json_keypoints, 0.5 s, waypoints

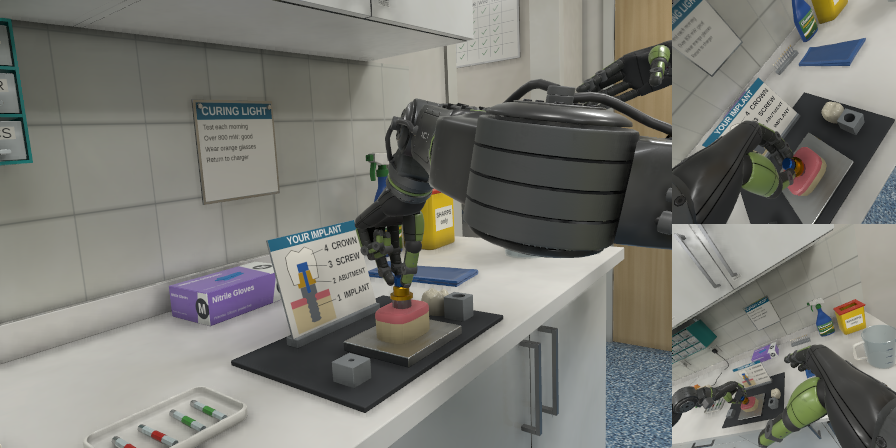R 479 -144 358, 9 89 -45, 99 -11 -2, 96, tips 15 -12 123, 21 106 124, 4 106 125, -13 107 122, -28 104 102. L 596 248 107, -1 0 -100, -98 20 1, 11, tips 15 -35 123, 24 -62 125, 6 -60 125, -10 -42 58, -21 -40 52. Camera 77 753 292, 79 -60 -14, -61 -79 -7
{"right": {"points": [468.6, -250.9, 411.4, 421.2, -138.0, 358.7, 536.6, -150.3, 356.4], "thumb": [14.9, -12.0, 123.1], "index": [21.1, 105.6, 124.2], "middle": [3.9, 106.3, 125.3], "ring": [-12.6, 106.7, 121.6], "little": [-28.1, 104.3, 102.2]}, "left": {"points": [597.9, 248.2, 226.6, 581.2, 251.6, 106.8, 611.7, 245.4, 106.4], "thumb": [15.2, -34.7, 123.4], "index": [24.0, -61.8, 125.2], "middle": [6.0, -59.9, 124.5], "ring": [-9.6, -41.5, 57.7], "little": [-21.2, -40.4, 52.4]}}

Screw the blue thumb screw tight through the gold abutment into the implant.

{"right": {"points": [468.5, -251.0, 411.6, 421.1, -138.1, 358.8, 536.5, -150.4, 356.5]}, "left": {"points": [599.1, 249.5, 226.4, 593.3, 257.5, 106.4, 603.7, 240.4, 106.4], "thumb": [15.2, -39.0, 122.1], "index": [23.6, -57.8, 124.2], "middle": [6.0, -57.2, 123.4], "ring": [-10.6, -42.1, 56.4], "little": [-20.9, -40.7, 51.6]}}
